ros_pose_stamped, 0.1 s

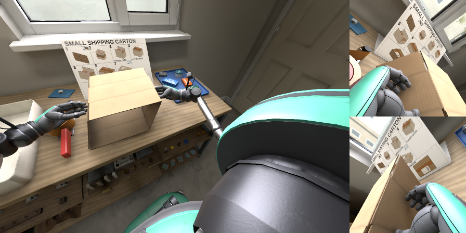R 541 -283 118, 20 98 -9, 96 -21 -19, 58, tips 14 9 125, 21 87 126, 4 78 125, -12 78 122, -27 80 109. L 608 7 125, -22 -97 -9, -97 20 17, 48, tips 15 -16 124, 21 -78 125, 4 -80 126, -13 -78 122, -28 -80 109. Base. Head -39 42. Camera 125 -53 497, 47 -47 -75, -62 -78 9
right_pose: {position: {x: 0.5413, y: -0.2829, z: 0.1185}, orientation: {x: -0.613, y: -0.410, z: -0.480, w: 0.476}}
right_gripper: {position: 0.0581}
right_thumb: {thumb_x: 0.0143, thumb_y: 0.0091, thumb_z: 0.1247}
right_index: {index_x: 0.0210, index_y: 0.0869, index_z: 0.1260}
right_middle: {middle_x: 0.0040, middle_y: 0.0775, middle_z: 0.1253}
right_ring: {ring_x: -0.0124, ring_y: 0.0778, ring_z: 0.1217}
right_little: {little_x: -0.0274, little_y: 0.0796, little_z: 0.1090}
left_pose: {position: {x: 0.6079, y: 0.0074, z: 0.1245}, orientation: {x: 0.510, y: -0.536, z: 0.375, w: 0.559}}
left_gripper: {position: 0.0478}
left_thumb: {thumb_x: 0.0153, thumb_y: -0.0162, thumb_z: 0.1241}
left_index: {index_x: 0.0209, index_y: -0.0778, index_z: 0.1254}
left_middle: {middle_x: 0.0043, middle_y: -0.0803, middle_z: 0.1260}
left_ring: {ring_x: -0.0127, ring_y: -0.0782, ring_z: 0.1215}
left_little: {little_x: -0.0279, little_y: -0.0796, little_z: 0.1094}
base: {forward: 0.0000, left: 0.0000, turn_left: 0.000}
head: {pan: -0.681, tilt: 0.739}

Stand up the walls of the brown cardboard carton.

right_pose: {position: {x: 0.5536, y: -0.2851, z: 0.1181}, orientation: {x: -0.609, y: -0.415, z: -0.476, w: 0.480}}
right_gripper: {position: 0.0495}
right_thumb: {thumb_x: 0.0153, thumb_y: 0.0221, thumb_z: 0.1236}
right_index: {index_x: 0.0210, index_y: 0.0839, index_z: 0.1250}
right_middle: {middle_x: 0.0040, middle_y: 0.0755, middle_z: 0.1243}
right_ring: {ring_x: -0.0124, ring_y: 0.0782, ring_z: 0.1218}
right_little: {little_x: -0.0274, little_y: 0.0800, little_z: 0.1090}
left_pose: {position: {x: 0.6163, y: 0.0061, z: 0.1242}, orientation: {x: 0.512, y: -0.532, z: 0.378, w: 0.559}}
left_gripper: {position: 0.0495}
left_thumb: {thumb_x: 0.0155, thumb_y: -0.0157, thumb_z: 0.1241}
left_index: {index_x: 0.0209, index_y: -0.0782, index_z: 0.1253}
left_middle: {middle_x: 0.0043, middle_y: -0.0828, middle_z: 0.1262}
left_ring: {ring_x: -0.0126, ring_y: -0.0786, ring_z: 0.1216}
left_little: {little_x: -0.0278, little_y: -0.0799, little_z: 0.1094}
base: {forward: 0.0001, left: 0.0001, turn_left: 0.000}
